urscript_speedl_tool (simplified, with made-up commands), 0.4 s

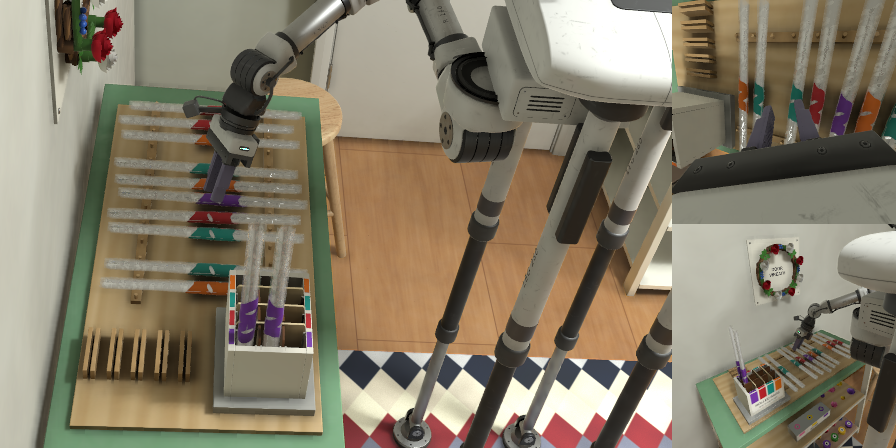R -55 1237 1355, -23 90 -36, -37 26 89, 29. Base. Camera 1366, 9 69 72, 99 -13 0

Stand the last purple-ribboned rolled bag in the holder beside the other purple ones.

speedl(in_tool([-0.012, 0.129, 0.029, -0.41, -0.42, 0.41]), a=5)
rq_move(187)
set_base([0.000, 0.000, 0.000])
